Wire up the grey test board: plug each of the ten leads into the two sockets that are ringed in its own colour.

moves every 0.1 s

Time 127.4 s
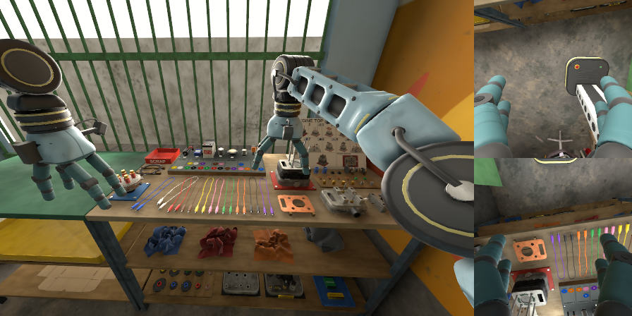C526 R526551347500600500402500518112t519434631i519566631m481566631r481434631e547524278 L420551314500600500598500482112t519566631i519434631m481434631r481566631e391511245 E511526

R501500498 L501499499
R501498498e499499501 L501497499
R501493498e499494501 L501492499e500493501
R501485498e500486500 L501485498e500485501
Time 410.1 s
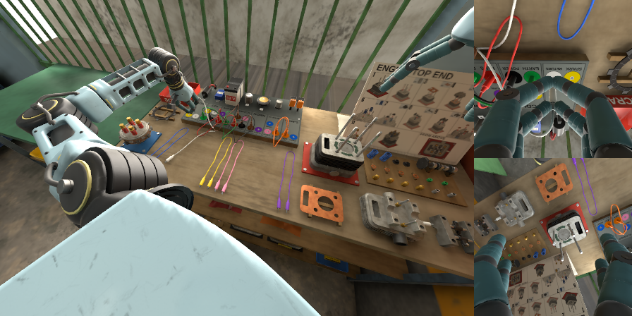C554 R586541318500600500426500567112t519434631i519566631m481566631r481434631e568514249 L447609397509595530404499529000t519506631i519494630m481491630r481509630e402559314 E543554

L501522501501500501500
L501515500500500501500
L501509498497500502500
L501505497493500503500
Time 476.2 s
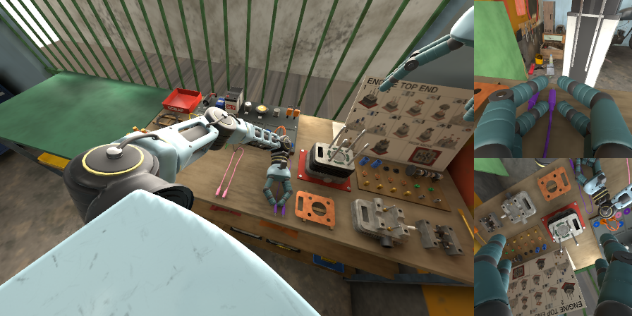C554 R585541318500600500426500567112t519434631i519566631m481566631r481434631e567514248 L531636302485526405401500516010t519513631i519486631m481487631r481513631e481577331 E543554

hold
hold
L500500498
Lt500494500i500506500m500505500r500496500
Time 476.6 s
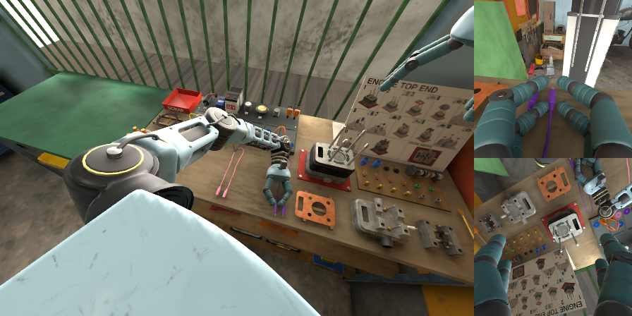C554 R585541318500600500426500567112t519434631i519566631m481566631r481434631e567514248 L531636302485526405401500516010t519513631i519486631m481487631r481513631e481578331 E543554

hold
L499500499t500494500i500506500m500505500r500496500
Lt500496500i500506500m500506500r500495500
Lt500498499i500503499m500504499r500497499
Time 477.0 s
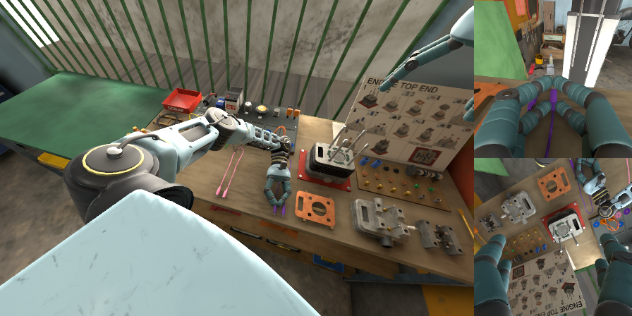C554 R585541318500600500426500567112t519434631i519566631m481566631r481434631e567514248 L531636302485526405401500516000t519506632i519492632m481491632r481510631e481578331 E543554

L500501498t500495497i500507496m500508496r500493497
L500502498t500497498i500504497m500505497r500496498
Lr500496498
L499502499
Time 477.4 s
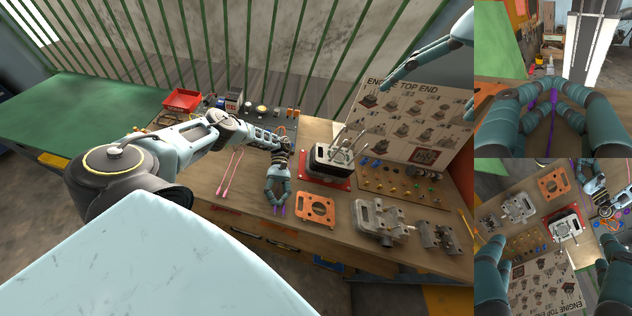C554 R585541318500600500426500567112t519434631i519566631m481566631r481434631e567514249 L532636302485526405401500516000t519506631i519493631m481492631r481510631e482578331 E543554

hold
hold
L499500499
L500499500t500500499i500502499m500502499r500498499
Lt500504500i500497500m500499500r500501500
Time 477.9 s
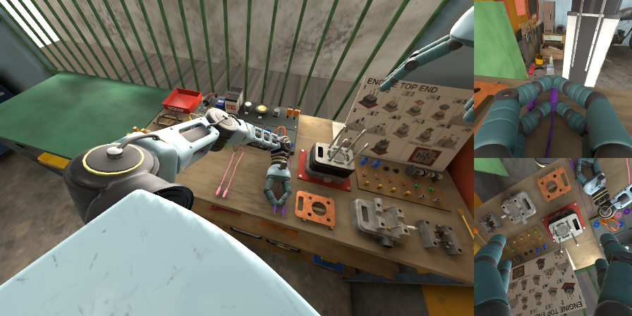C554 R585541318500600500426500567112t519434631i519566631m481566631r481434631e567514249 L532636303485526405401500516000t519507631i519493631m481491631r481510631e482578331 E543554

Lt500507500i500495500m500496500r500503500
L499499499t500499500i500501500m500502499r500498499
Lt500494498i500508497m500508497r500493497
Lt500490497i500513495m500513495r500488495
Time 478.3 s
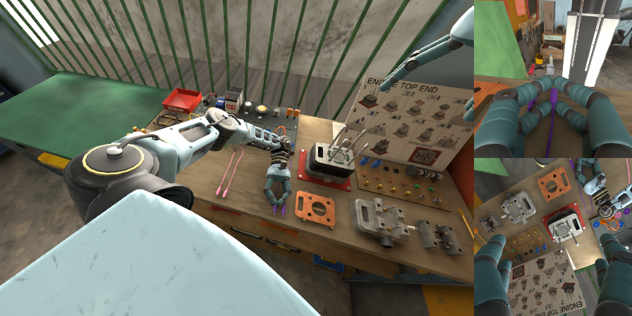C554 R585541318500600500426500567112t519434631i519566631m481566631r481434631e567514248 L532636303485526405401500516000t519506630i519493630m481492631r481510630e482578331 E543554

Lt500492497i500512495m500513494r500487495
hold
hold
L500500499
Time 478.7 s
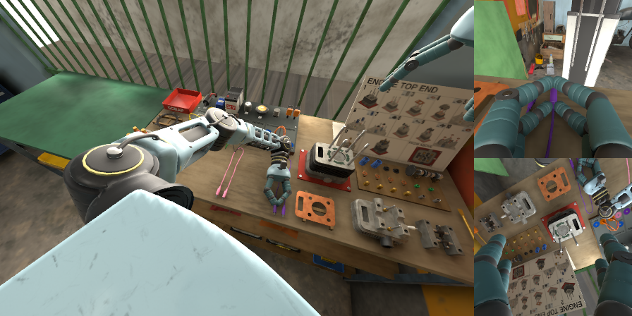C554 R585541318500600500426500567112t519434631i519566631m481566631r481434631e567514248 L531636303485526405401500516000t519506630i519494630m481492630r481509630e482578331 E543554

L500501499
L500502498
hold
hold
L499500498t500494497i500510495m500511495r500489495
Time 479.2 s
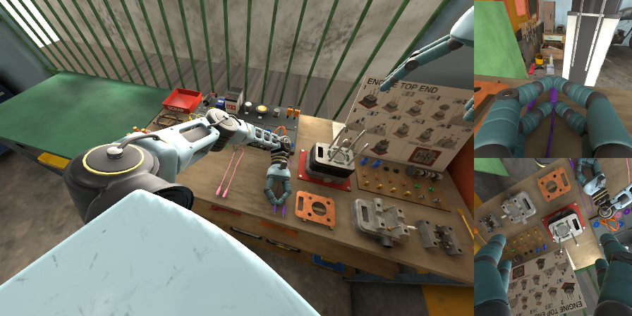C554 R585541318500600500426500567112t519434631i519566631m481566631r481434631e567514249 L532637303485526405401500516000t519506630i519494630m481492630r481509630e482578331 E543554

L499498498t500495498i500508496m500510496r500490496
L500496498t500496498i500507496m500509496r500491496
L500493499i500507497m500508497r500492497
L500487500502500500500i500506498r500493497
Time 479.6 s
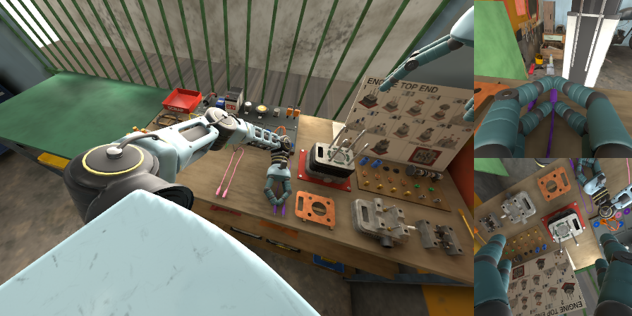C554 R585541318500600500426500567112t519434631i519566631m481566631r481434631e567514248 L532636303485526405401500516000t519506630i519494630m481492630r481509630e481577331 E543554

L500484501504500499500t500496499m500508497
L500486501t500497499
Lm500507497r500493497
hold
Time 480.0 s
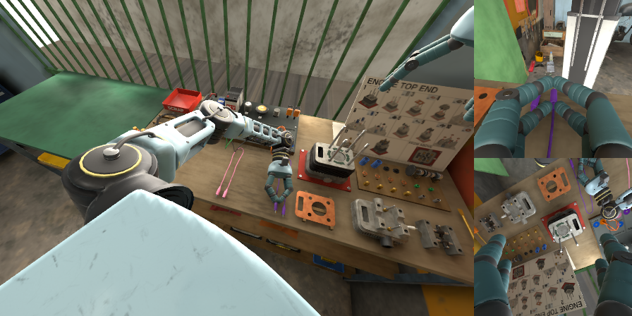C554 R585541318500600500426500567112t519434631i519566631m481566631r481434631e567514248 L532632303485529406401500516000t519506630i519494630m481492631r481509631e479574334 E543554

hold
hold
L497483512509503499500
L495468526519506497500
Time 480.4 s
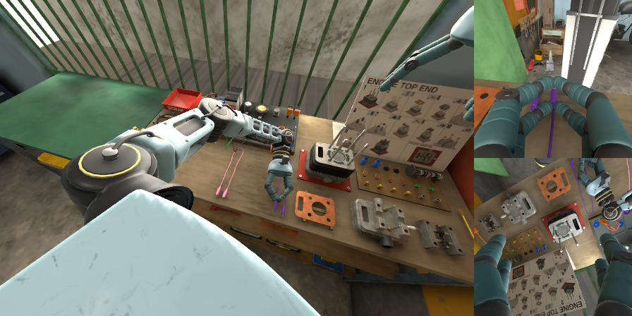C554 R585541318500600500426500567112t519434631i519566631m481566631r481434631e567514248 L531629305484534407401500517000t519506630i519494630m481492631r481509631e478573335 E543554

L492460541528509494500
L490463547533510492500
L489467551534511491500
L488470552535511490500
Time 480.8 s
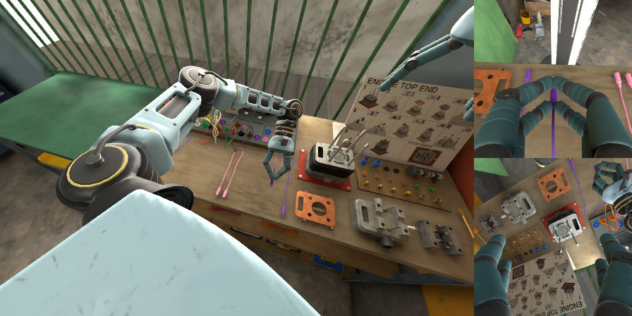C554 R585541318500600500426500567112t519434631i519566631m481566631r481434631e567514248 L528618322479567428404500528000t519506630i519494630m481492631r481509631e472555341 E543554

L488474553535512489500e478456504
Re499502502 L488478553535512488500
L487482554534512487500
L487486554534512485500
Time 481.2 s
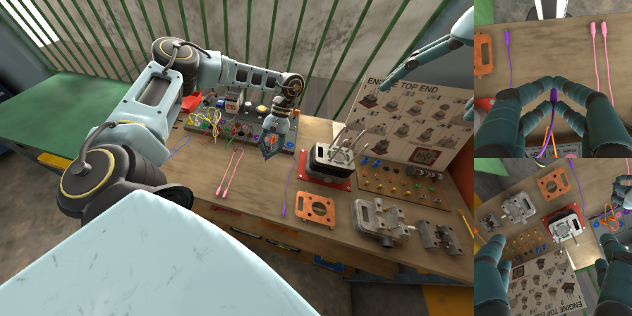C554 R585541318500600500426500567112t519434631i519566631m481566631r481434631e567514248 L524611341484591463409500541000t519506630i519494630m481492631r481509631e463542342 E543554

L487491555534512484500
L487495555533511483500
L487498556532511482500
L487500555531511482500
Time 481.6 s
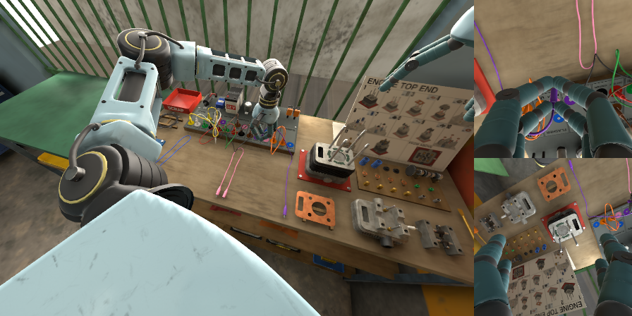C554 R585541318500600500426500567112t519434631i519566631m481566631r481434631e567514248 L520610361501600501415501552000t519506630i519494630m481492631r481509631e449538341 E543554

L488501550528510483500
L490502540523509485500
L494502525515506490500
L497501512
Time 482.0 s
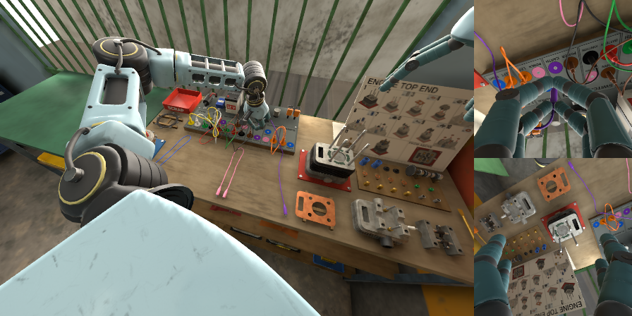C554 R585541318500600500426500567112t519434631i519566631m481566631r481434631e567514248 L518611375518596524420500560000t519506630i519494630m481492631r481509631e437540339 E543554

hold
hold
hold
hold
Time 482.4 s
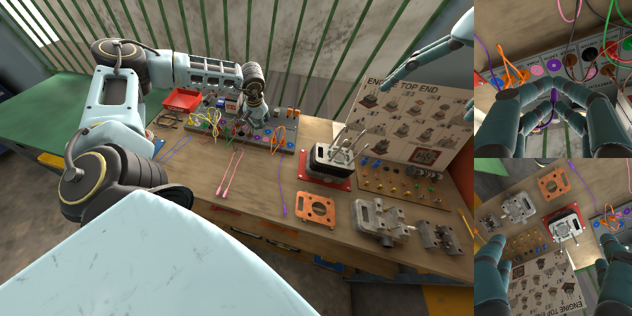C554 R585541318500600500426500567112t519434631i519566631m481566631r481434631e567514248 L517611375518595525420500560000t519506630i519494630m481492631r481509631e436541339 E543554

hold
hold
hold
hold
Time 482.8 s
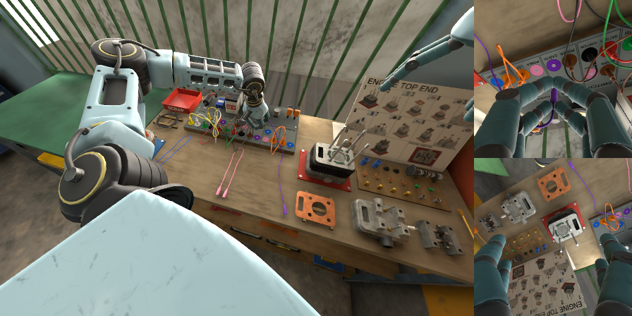C554 R585541318500600500426500567112t519434631i519566631m481566631r481434631e567514248 L517611375518595525420500560000t519506630i519494630m481492631r481509631e436541339 E543554

hold
L500503498
L498521497500500499500
L497539496499500498500
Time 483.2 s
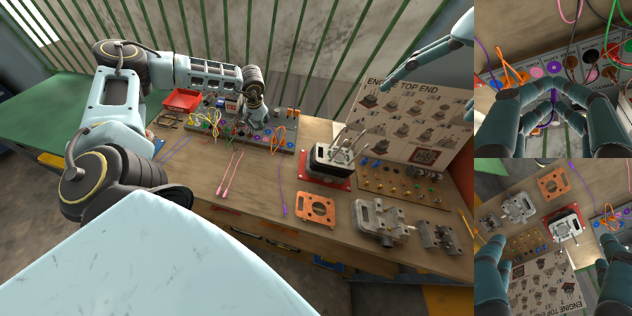C554 R585541318500600500426500567112t519434631i519566631m481566631r481434631e567514248 L517614375519595525420500560000t519506630i519494630m481492631r481509631e436541339 E543554

L498543497
L500535500499500497500
L501523501499500497500
L500515500498500498500
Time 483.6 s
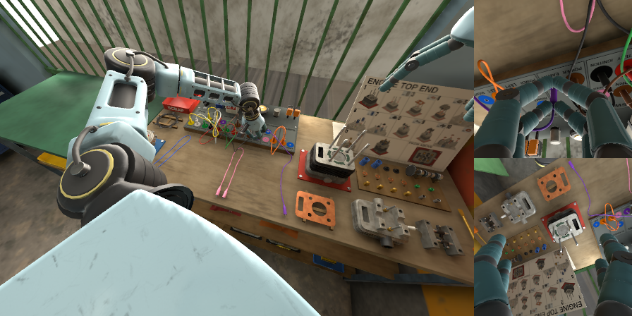C554 R585541318500600500426500567112t519434631i519566631m481566631r481434631e567514248 L517626375522595523420504560000t519506630i519494630m481492631r481509631e437545340 E543554

L501509498496500500500
L500506497494500504500e513497503
L499504499490500508500r500494498
L498503502486501511500
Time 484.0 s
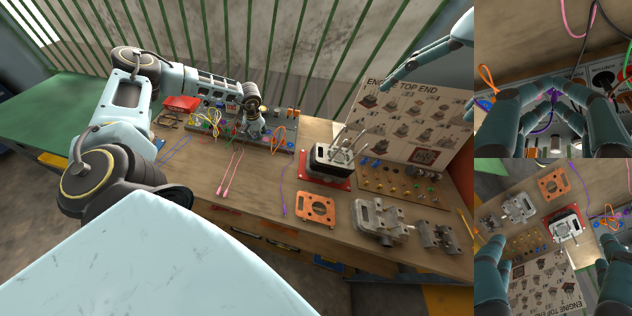C554 R585541318500600500426500567112t519434631i519566631m481566631r481434631e567514249 L517627376519597518420505560000t519506630i519494630m481491631r481508630e441545341 E543554

L499501504483501512500
L502499503483501512500
L502500500488501509500
hold
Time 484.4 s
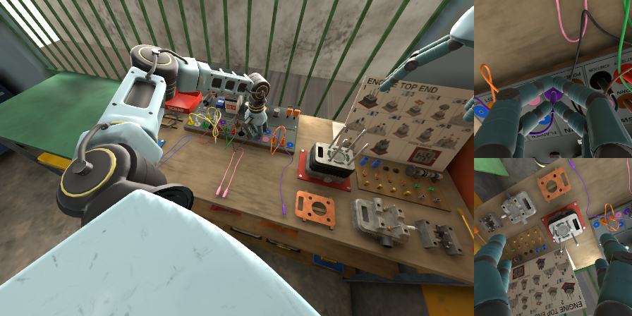C554 R585541318500600500426500567112t519434631i519566631m481566631r481434631e567514249 L517627376506600500420505560000t519506630i519494630m481492630r481508630e450545343 E543554

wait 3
L500502498
L500500498t500498499i500504498m500506498r500496499
L500498499t500502500i500499499m500501499r500501500
L499497499t500507500i500493500m500495500r500505501
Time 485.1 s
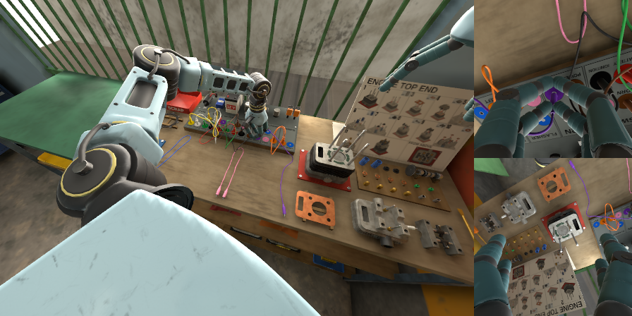C554 R585541318500600500426500567112t519434631i519566631m481566631r481434631e567514249 L517627376505600499420505560000t519507630i519494630m481492630r481508630e451545343 E543554

Lt500508501i500492501m500493501r500507501
L500492498502500500500i500493501m500493501r500507501
L501481498508499499500m500496501r500504501
L502478498510499498500t500501500
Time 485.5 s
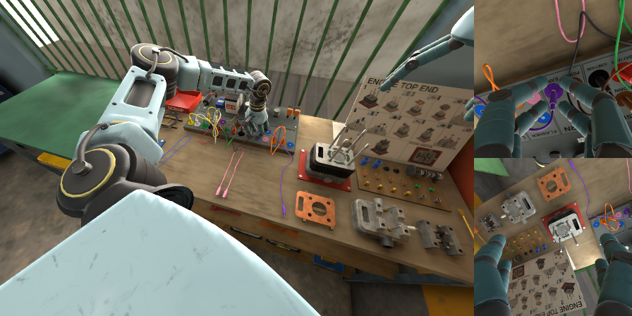C554 R585541318500600500426500567112t519434631i519566631m481566631r481434631e567514248 L517625376505600501420503560013t519515631i519486631m481485631r481515631e449544342 E543554

L502483499
L501492498
Lr500499500
L500499499
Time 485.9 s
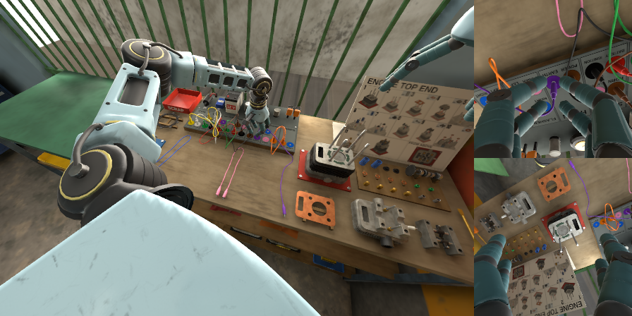C554 R585541318500600500426500567112t519434631i519566631m481566631r481434631e567514248 L518621376507599508420501560014t519515631i519485631m481485631r481516631e447542342 E543554

hold
L500500499t500499499i500501499m500502499r500498499
L500505500498500502500t500499500i500501500m500501500r500499500
L501511501496500503500
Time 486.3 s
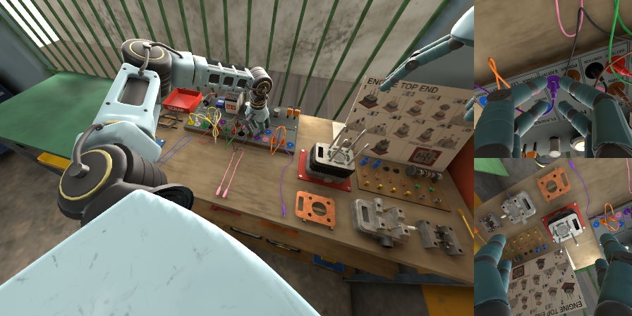C554 R585541318500600500426500567112t519434631i519566631m481566631r481434631e567514248 L518621377506600507420501560012t519514631i519486631m481485631r481514631e448542342 E543554

L501514501496500503500
L501513500
L499508499
hold
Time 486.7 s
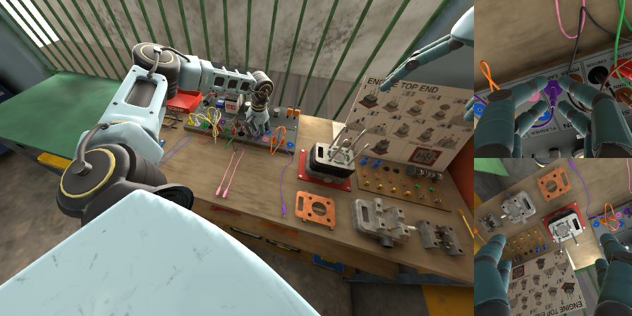C554 R585541318500600500426500567112t519434631i519566631m481566631r481434631e567514248 L518626377504600503420501560012t519514631i519486631m481486631r481514631e451544342 E543554

L499500498
Lt500495500i500505500m500506500r500495500
hold
Lt500495500i500505500m500506500r500495500
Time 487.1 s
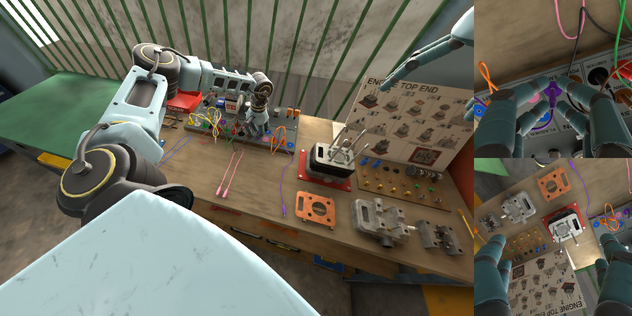C554 R585541318500600500426500567112t519434631i519566631m481566631r481434631e567514248 L518626377504600504420501560005t519510631i519489631m481489631r481511631e451545342 E543554

L500499499t500495500i500505500m500506500r500495500
Lt500495500i500505500m500501500r500499500
Lt500499500i500501500m500504499r500497499
Lt500497498i500505497m500509496r500492496
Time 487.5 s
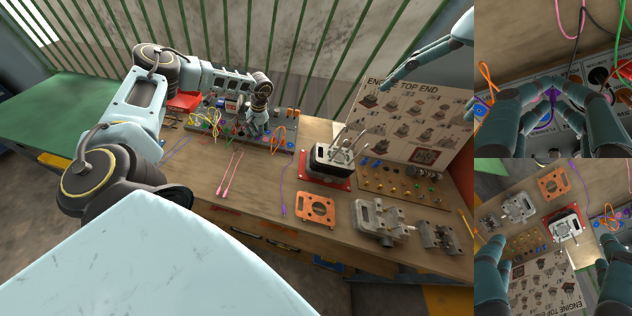C554 R585541318500600500426500567112t519434631i519566631m481566631r481434631e567514248 L518626377504600504420501560000t519506632i519492632m481490632r481510632e451545342 E543554

Lt500498498i500504497m500508496r500493497
Lt500494497i500509496m500513495r500488495
Lt500491496i500513494m500516492r500484493
hold
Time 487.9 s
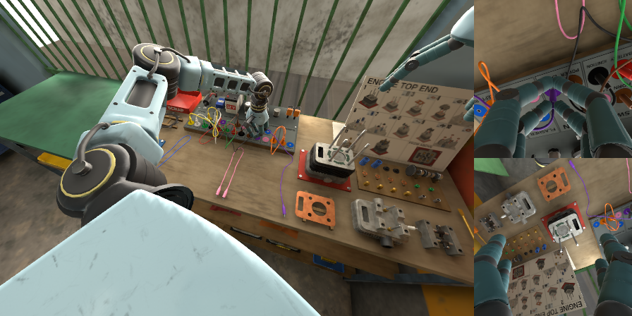C554 R585541318500600500426500567112t519434631i519566631m481566631r481434631e567514248 L518626377504600504420501560000t519506630i519494630m481492632r481509631e451545342 E543554

Lt500493497i500511495m500515493r500485494
L500500499498500502500r500486494
L500501498496500503500i500510496m500514494r500487494
L499503498494500505500t500494497
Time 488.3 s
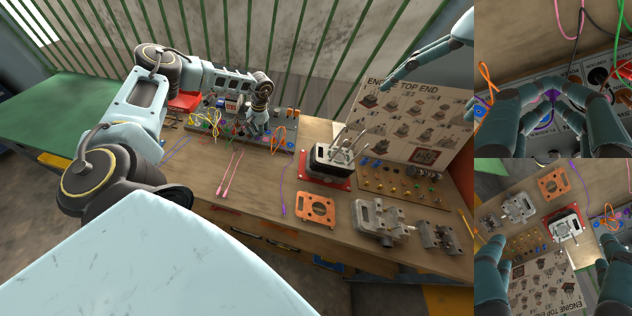C554 R585541318500600500426500567112t519434631i519566631m481566631r481434631e567514248 L518626377502600502420501560000t519505630i519494630m481492632r481509632e452545343 E543554

L499505497493500505500m500513495
L498508497492500506500t500494498i500510496r500488495
L498510498493500506500i500509496
L498512498t500495498i500507497m500510496r500491496
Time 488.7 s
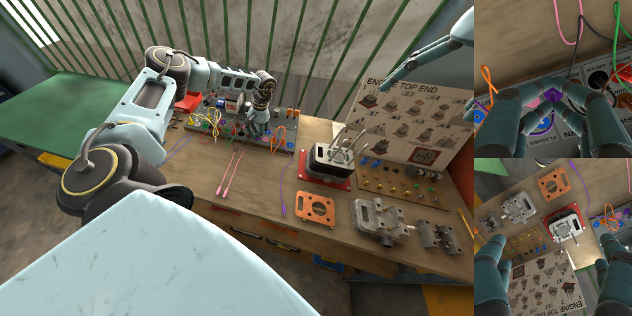C554 R585541318500600500426500567112t519434631i519566631m481566631r481434631e567514249 L518627377497600494420501560000t519505631i519494631m481493631r481507631e457546343 E543554

L498514499497500503500
L498515499r500491497
Lt500498499i500504498m500506498r500494499
hold
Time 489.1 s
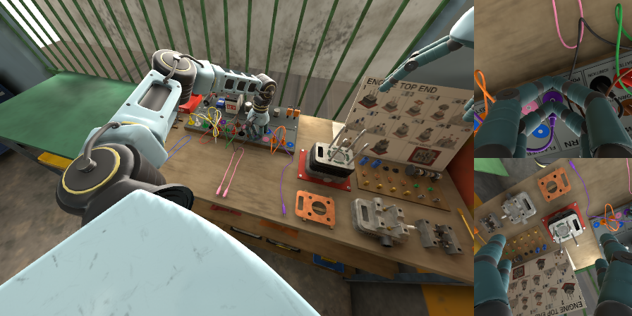C554 R585541318500600500426500567112t519434631i519566631m481566631r481434631e567514249 L517630377495599492420501560000t519506631i519493631m481495630r481506630e459548343 E543554

Lt500495497i500509496m500508496r500492496
Lt500494497m500509496r500491496
hold
L500500500t500496498i500507496m500508496r500492496
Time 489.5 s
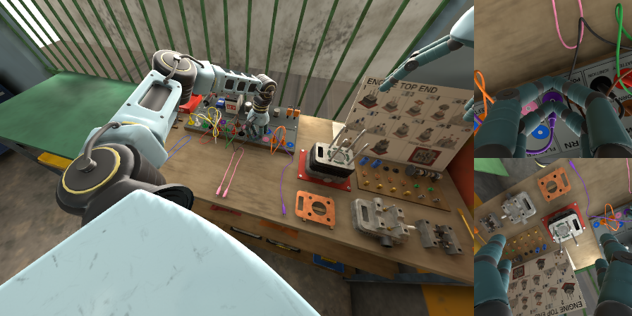C554 R585541318500600500426500567112t519434631i519566631m481566631r481434631e567514249 L517630377494599491420501560000t519505630i519494631m481495630r481506630e459548343 E543554

L499497499t500501500i500501499m500501499r500499499
L499496499t500507500i500494500m500493500r500506500
Lt500509501i500491501m500491501r500509501
L500493499m500491501r500509501
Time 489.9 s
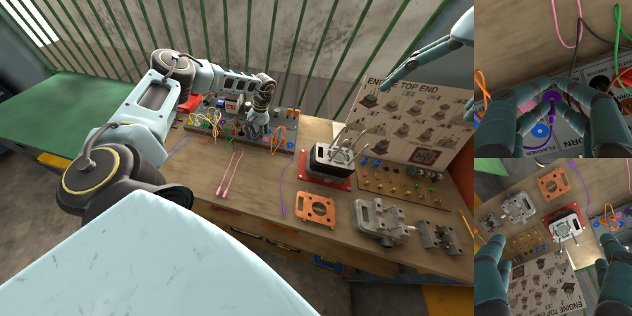C554 R585541318500600500426500567112t519434631i519566631m481566631r481434631e567514248 L517629376494599491420501560009t519513631i519488631m481488631r481512631e459547342 E543554

L500487498m500493501r500507501
L500482498503500498500t500501500m500497500
L500480498509500494500m500500499r500501500
L501482498513500491500m500501500r500499500
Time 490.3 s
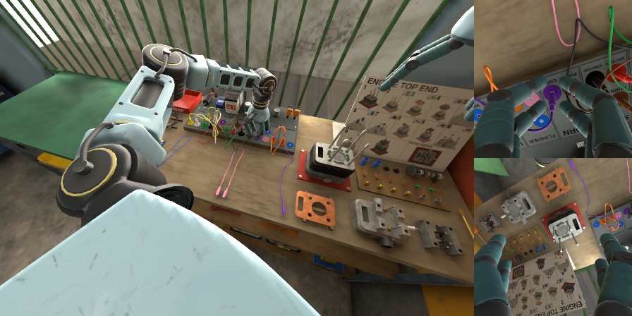C554 R585541318500600500426500567112t519434631i519566631m481566631r481434631e567513248 L517624376498600497420500560014t519515631i519485631m481484631r481517631e455545342 E543554

L501484498514500491500m500501500e476488498
L502489498510500493500
L502493498506500496500
L501497499
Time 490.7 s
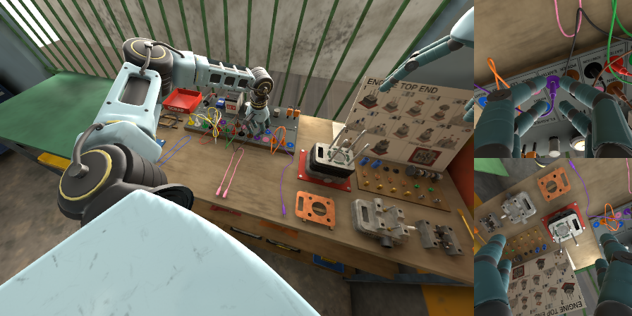C554 R585541318500600500426500567112t519434631i519566631m481566631r481434631e567513248 L518621376506599508420499560014t519515631i519485631m481485631r481516631e448542342 E543554

hold
hold
hold
hold
hold
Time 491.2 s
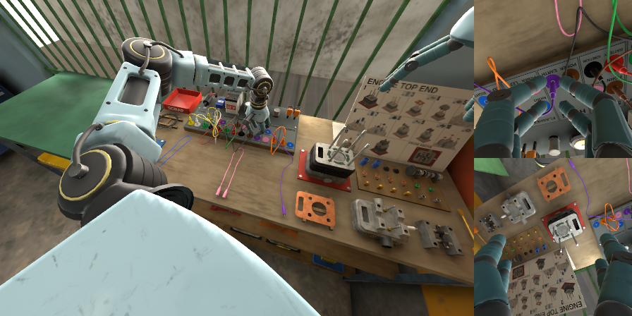C554 R585541318500600500426500567112t519434631i519566631m481566631r481434631e567513248 L518621377506599509420499560014t519515631i519485631m481485631r481515631e448542342 E543554

L501507501498500501500t500499500i500501500m500501500r500499500
L502513502496500503500
L501516502496500503500m500501500
L500514500r500499500
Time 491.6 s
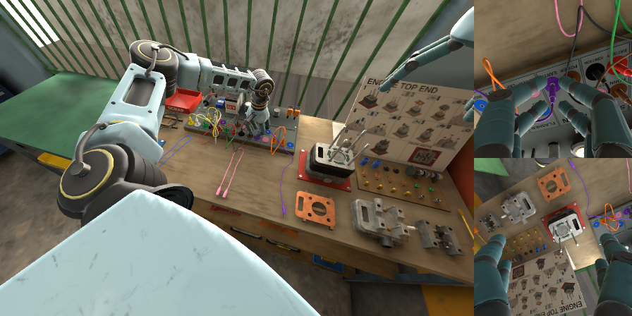C554 R585541318500600500426500567112t519434631i519566631m481566631r481434631e567513248 L518624377503600505420500560012t519514631i519485631m481485631r481515631e451543342 E543554

L500508498
hold
hold
Lt500495500i500506500m500505500r500494500
